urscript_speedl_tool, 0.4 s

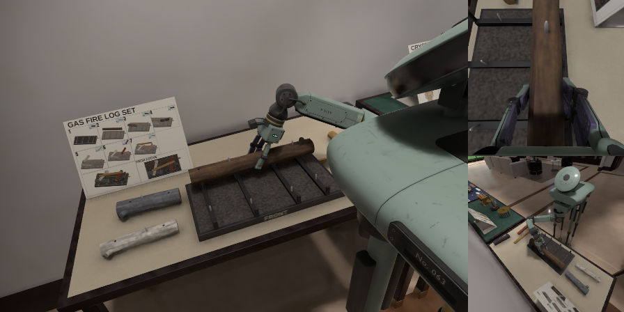R 3 616 859, -47 87 -13, -27 0 96, 53. Base. Camera 711, -7 57 82, 99 12 0

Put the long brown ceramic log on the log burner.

speedl(in_tool([-0.020, 0.002, 0.036, 0.00, 0.00, 0.00]), a=5)
rq_move(171)
set_base([0.000, 0.000, 0.000])
